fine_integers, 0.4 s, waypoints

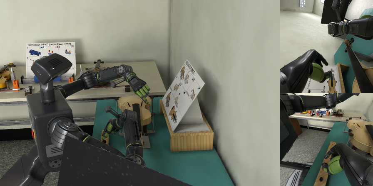R 269 -29 88, -56 18 -81, 32 95 -1, 8, tips 15 31 124, 16 64 126, 6 43 74, -10 40 66, -22 39 60. L 512 -23 231, 42 -45 -78, 29 89 -36, 10, tips 15 -29 124, 15 -65 125, 6 -44 74, -10 -40 66, -21 -39 60. Base. Camera -164 -1473 931, 37 85 -38, 91 -41 -2
26921,-2868,8755,-4182,-24848,-1248,783,1541,3053,12422,1552,6358,12566,588,4315,7385,-1006,4047,6566,-2154,3865,5978,51200,-2254,23124,2590,25602,-5915,1046,1526,-2876,12408,1502,-6479,12531,645,-4365,7376,-967,-4040,6589,-2150,-3864,5992,0,0,0

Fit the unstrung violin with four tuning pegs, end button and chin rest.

27206,-2876,5470,-4406,-24884,-1368,808,1534,3068,12419,1539,6379,12549,576,4314,7393,-1011,4053,6532,-2130,3860,5980,51187,-2259,23134,2591,25607,-5906,1065,1547,-2865,12409,1514,-6507,12536,638,-4376,7397,-972,-4025,6513,-2129,-3857,5988,-12,5,0
